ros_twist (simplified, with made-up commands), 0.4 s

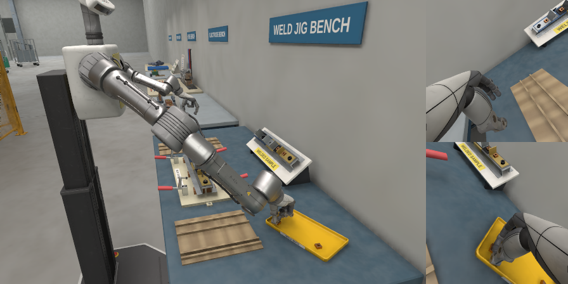R 659 -490 9, 0 0 -100, 88 48 0, 0, tips 19 44 122, 20 57 123, 7 47 74, -11 44 66. L 492 500 187, 0 0 -100, -100 -8 0, 50, tips 13 -18 134, 26 -83 136, 7 -84 136, -11 -44 71. Base. Camera 247 -1246 649, 21 91 -36, 97 -23 -3

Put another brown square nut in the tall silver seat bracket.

right_twist: {linear: {x: 0.052, y: 0.003, z: -0.001}, angular: {x: 0.01, y: 0.00, z: 0.02}}
right_gripper: {position: 0.000}
right_thumb: {thumb_x: 0.003, thumb_y: 0.013, thumb_z: -0.005}
right_index: {index_x: 0.003, index_y: -0.013, index_z: -0.007}
right_middle: {middle_x: 0.000, middle_y: 0.000, middle_z: -0.006}
right_ring: {ring_x: 0.000, ring_y: 0.004, ring_z: -0.006}
left_twist: {linear: {x: 0.000, y: 0.001, z: 0.000}, angular: {x: 0.00, y: 0.00, z: 0.00}}
left_gripper: {position: 0.050}
left_thumb: {thumb_x: 0.000, thumb_y: 0.000, thumb_z: 0.000}
left_index: {index_x: 0.000, index_y: 0.000, index_z: 0.000}
left_middle: {middle_x: 0.000, middle_y: 0.000, middle_z: 0.000}
left_ring: {ring_x: 0.000, ring_y: 0.000, ring_z: 0.000}
cmd_vel: {linear: {x: 0.000, y: 0.000}, angular: {z: 0.000}}
